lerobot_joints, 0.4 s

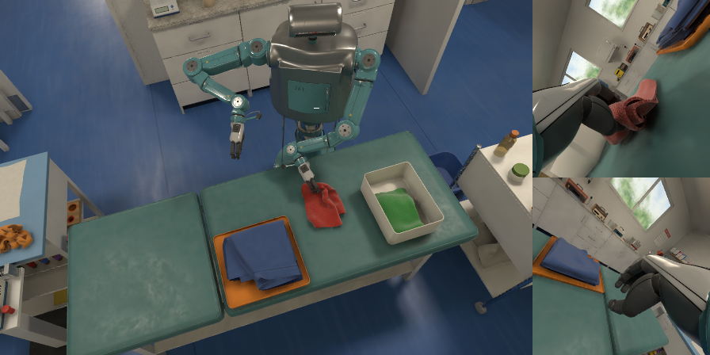R joints 73 73 -85 139 11 -67 84, 480 -261 963, 39 0 -92, 92 0 39, 26, tips 15 27 124, 21 67 126, 4 68 125. L joints 53 -3 -106 66 -7 -113 115, 474 88 737, 36 51 -78, -72 -39 -58, 7, tips 1 -37 122, 21 -54 125, 3 -64 128. Torso joints 292. Base. Camera 1377 151 2253, -52 -17 -84, -21 98 -7
{"right_j1.pos": 73.0, "right_j2.pos": 72.7, "right_j3.pos": -85.0, "right_j4.pos": 139.2, "right_j5.pos": 11.0, "right_j6.pos": -67.0, "right_j7.pos": 84.2, "right_grip.pos": 27, "right_thumb_x.pos": 14.9, "right_thumb_y.pos": 26.5, "right_thumb_z.pos": 123.9, "right_index_x.pos": 21.2, "right_index_y.pos": 67.4, "right_index_z.pos": 125.5, "right_middle_x.pos": 3.9, "right_middle_y.pos": 67.8, "right_middle_z.pos": 124.9, "left_j1.pos": 52.9, "left_j2.pos": -2.6, "left_j3.pos": -106.1, "left_j4.pos": 65.6, "left_j5.pos": -7.0, "left_j6.pos": -112.7, "left_j7.pos": 114.6, "left_grip.pos": 7, "left_thumb_x.pos": 0.7, "left_thumb_y.pos": -37.2, "left_thumb_z.pos": 122.0, "left_index_x.pos": 21.1, "left_index_y.pos": -53.9, "left_index_z.pos": 125.0, "left_middle_x.pos": 3.2, "left_middle_y.pos": -63.7, "left_middle_z.pos": 127.8, "t1.pos": 291.9, "forward.pos": 0.0, "left.pos": 0.0, "turn_left.pos": 0.0}

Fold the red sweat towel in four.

{"right_j1.pos": 73.0, "right_j2.pos": 72.7, "right_j3.pos": -85.0, "right_j4.pos": 139.2, "right_j5.pos": 11.0, "right_j6.pos": -66.9, "right_j7.pos": 84.2, "right_grip.pos": 27, "right_thumb_x.pos": 15.0, "right_thumb_y.pos": 26.4, "right_thumb_z.pos": 123.9, "right_index_x.pos": 21.2, "right_index_y.pos": 66.7, "right_index_z.pos": 125.5, "right_middle_x.pos": 3.9, "right_middle_y.pos": 67.8, "right_middle_z.pos": 124.9, "left_j1.pos": 51.1, "left_j2.pos": -3.3, "left_j3.pos": -104.5, "left_j4.pos": 64.3, "left_j5.pos": -9.7, "left_j6.pos": -112.9, "left_j7.pos": 114.2, "left_grip.pos": 0, "left_thumb_x.pos": 18.3, "left_thumb_y.pos": -68.5, "left_thumb_z.pos": 108.6, "left_index_x.pos": 19.5, "left_index_y.pos": -34.9, "left_index_z.pos": 115.7, "left_middle_x.pos": 4.6, "left_middle_y.pos": -46.3, "left_middle_z.pos": 119.6, "t1.pos": 291.9, "forward.pos": 0.0, "left.pos": 0.0, "turn_left.pos": 0.0}
